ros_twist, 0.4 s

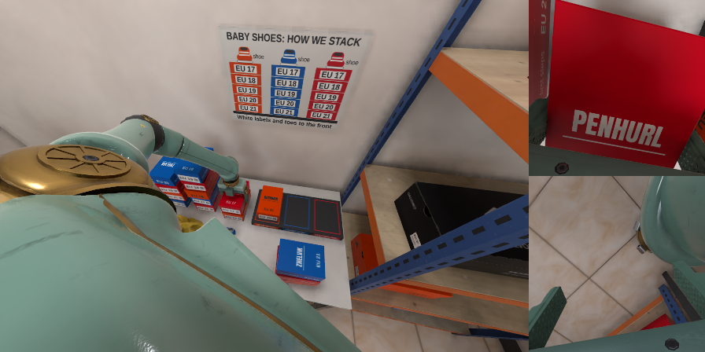R 26 -310 561, 0 1 -100, 1 100 1, 110. L 336 445 810, 1 0 -100, 50 -86 1, 98. Base. Head 41 50. Camera 87 50 1506, 48 42 -77, 65 -76 0

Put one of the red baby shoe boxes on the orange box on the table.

right_twist: {linear: {x: 0.000, y: 0.000, z: 0.000}, angular: {x: 0.00, y: 0.00, z: 0.00}}
right_gripper: {position: 0.110}
left_twist: {linear: {x: 0.001, y: 0.002, z: -0.019}, angular: {x: -0.01, y: 0.01, z: -0.03}}
left_gripper: {position: 0.110}
cmd_vel: {linear: {x: 0.000, y: 0.000}, angular: {z: 0.000}}
head: {pan: 0.00, tilt: 0.00}
